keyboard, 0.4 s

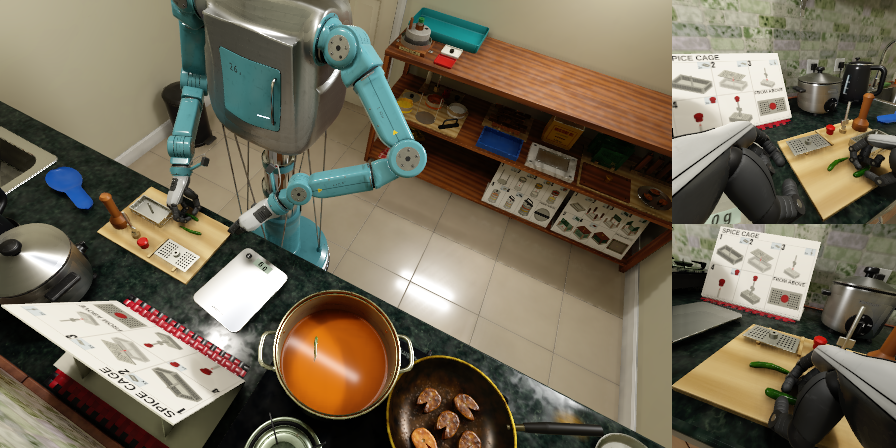R -371 971 721, 42 86 -28, -55 0 -84, 1, tips 18 37 106, 19 61 108, 6 45 63. L -203 863 635, -54 77 34, 54 1 84, 11, tips 18 -28 107, 18 -65 108, 7 -44 74. Base. Camera 1841, 7 80 60, 100 -9 0

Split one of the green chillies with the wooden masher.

R> a2 r24 w1 z10 thumb 0 -7 1 index -1 3 0 middle 0 0 7 L> d2 r1
